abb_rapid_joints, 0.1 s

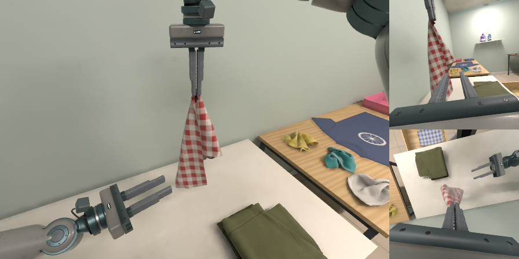R joints 130 19 -110 78 -53 93 57, 622 -94 1358, 0 -1 -100, 7 100 -1, 3. L joints 59 56 -93 133 119 17 -60, 494 24 1113, 42 -91 0, -91 -42 0, 36. Torso joints 805. Base. Head -9 34. Camera 143 -13 1549, 82 -13 -56, -16 -99 0
T_ROB_R: MoveAbsJ [129.9,18.6,-110.1,77.9,-52.8,93.5,57.4], vmax, fine, tool0;
T_ROB_R: g_MoveTo 3.2;
T_ROB_L: MoveAbsJ [59.0,56.3,-92.6,133.2,119.2,16.6,-60.5], vmax, fine, tool0;
T_ROB_L: g_MoveTo 36.0;
Set_torso [805.5];
Set_base [0.0,0.0,0.0];
Set_head [-9.0,34.0];

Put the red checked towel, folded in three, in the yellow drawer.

T_ROB_R: MoveAbsJ [130.6,17.7,-112.3,76.5,-51.5,92.7,67.3], vmax, fine, tool0;
T_ROB_R: g_MoveTo 6.0;
T_ROB_L: MoveAbsJ [62.1,54.9,-96.8,134.3,122.6,20.6,-63.6], vmax, fine, tool0;
Set_base [0.0,-0.1,0.0];
Set_head [-9.0,34.2];
